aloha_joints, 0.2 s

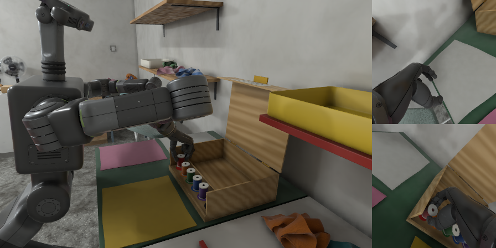R joints 110 23 -114 122 52 -73 105, 438 -29 66, 0 0 -100, 100 9 0, 24, tips 15 25 124, 24 64 126, 7 63 125, -10 43 56, -22 42 51. L joints 81 68 -73 108 66 -62 33, 530 312 108, 0 0 -100, -98 17 0, 49, tips 15 -15 125, 24 -79 125, 6 -79 125, -10 -40 66, -22 -39 60. Torso joints 219. Base. Camera 147 -816 492, 35 88 -32, 93 -37 -1
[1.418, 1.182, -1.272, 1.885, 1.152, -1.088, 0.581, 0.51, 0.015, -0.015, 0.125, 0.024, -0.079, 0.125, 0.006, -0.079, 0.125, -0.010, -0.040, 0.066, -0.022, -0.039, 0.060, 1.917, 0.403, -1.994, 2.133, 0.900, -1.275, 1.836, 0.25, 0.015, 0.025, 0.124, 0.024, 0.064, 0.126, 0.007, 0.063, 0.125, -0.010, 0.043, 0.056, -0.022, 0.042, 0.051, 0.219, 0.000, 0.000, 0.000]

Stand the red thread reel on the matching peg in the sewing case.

[1.417, 1.182, -1.272, 1.885, 1.152, -1.088, 0.581, 0.51, 0.015, -0.015, 0.125, 0.024, -0.079, 0.125, 0.006, -0.079, 0.125, -0.010, -0.041, 0.065, -0.021, -0.039, 0.060, 1.902, 0.400, -2.000, 2.131, 0.881, -1.276, 1.844, 0.09, 0.018, 0.038, 0.121, 0.023, 0.056, 0.123, 0.006, 0.060, 0.124, -0.010, 0.043, 0.056, -0.022, 0.042, 0.051, 0.219, 0.000, 0.000, 0.000]
